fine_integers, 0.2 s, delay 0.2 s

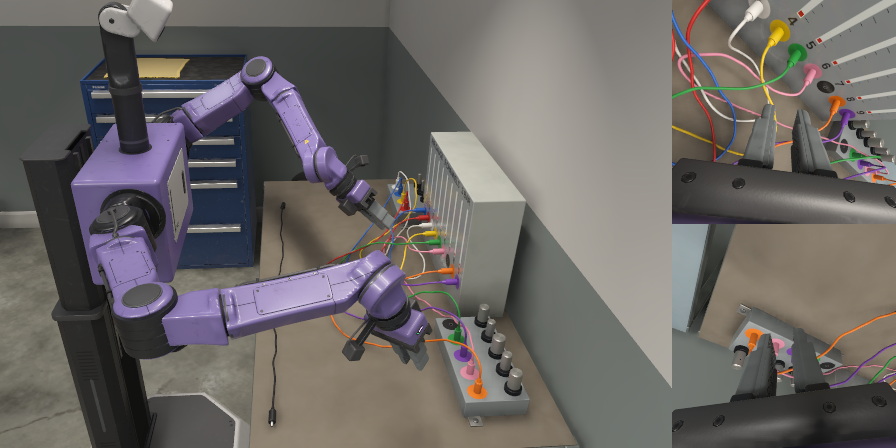R 589 -460 988, 40 17 -90, -67 72 -16, 20. L 607 -5 998, 73 -13 -67, 33 -79 52, 20. Base. Camera 382 -1207 1684, 8 87 -50, 100 -8 2
58881,-46038,98802,-10332,24888,95,2043,60733,-454,99789,24607,7568,10250,2042,0,0,0

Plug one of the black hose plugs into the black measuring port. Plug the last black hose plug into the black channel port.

50953,-43751,98575,-13648,25971,-1899,2043,52846,8388,99371,25696,11024,10639,2043,14,0,3
